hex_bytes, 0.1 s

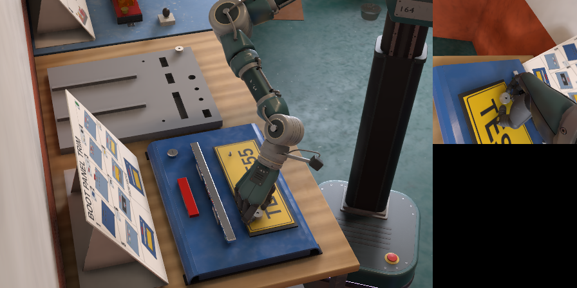R 108 1224 1065, -2 100 4, -60 1 -80, 19, tips 17 23 107, 17 70 107, 6 44 74, -10 41 65, -22 40 59. Base. Camera 1271, 1 68 73, 100 -1 0

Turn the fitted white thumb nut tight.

80C8038047EE7F65DBCB9800800800800800800800800800800800800800800800800800800
